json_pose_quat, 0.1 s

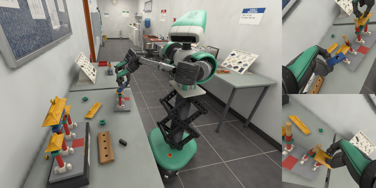R 501 -241 210, 3 -2 -100, 99 -10 3, 7, tips 15 36 124, 24 58 125, 6 58 125, -10 42 56, -22 42 51. L 501 53 251, 0 0 -100, -86 51 0, 19, tips 15 -30 124, 23 -64 125, 7 -64 125, -10 -42 56, -22 -41 51. Base. Camera 584 909 672, -21 -84 -50, -98 22 3
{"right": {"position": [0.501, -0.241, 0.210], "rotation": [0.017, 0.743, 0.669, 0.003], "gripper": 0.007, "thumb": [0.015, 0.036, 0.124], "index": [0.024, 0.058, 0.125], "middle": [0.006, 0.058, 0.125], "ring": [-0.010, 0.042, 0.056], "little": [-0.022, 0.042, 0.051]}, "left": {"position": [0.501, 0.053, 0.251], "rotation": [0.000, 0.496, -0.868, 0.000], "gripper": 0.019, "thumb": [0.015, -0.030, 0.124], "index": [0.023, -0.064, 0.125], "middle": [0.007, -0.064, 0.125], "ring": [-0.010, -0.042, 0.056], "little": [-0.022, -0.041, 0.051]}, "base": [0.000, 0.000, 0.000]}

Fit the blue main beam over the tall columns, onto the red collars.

{"right": {"position": [0.501, -0.241, 0.207], "rotation": [0.017, 0.743, 0.669, 0.004], "gripper": 0.000, "thumb": [0.018, 0.053, 0.118], "index": [0.022, 0.051, 0.123], "middle": [0.006, 0.050, 0.122], "ring": [-0.010, 0.043, 0.056]}, "left": {"position": [0.503, 0.017, 0.282], "rotation": [0.000, 0.566, -0.824, -0.001], "gripper": 0.004, "thumb": [0.016, -0.047, 0.119], "index": [0.022, -0.056, 0.122], "middle": [0.006, -0.055, 0.121], "ring": [-0.010, -0.042, 0.057], "little": [-0.021, -0.041, 0.052]}}
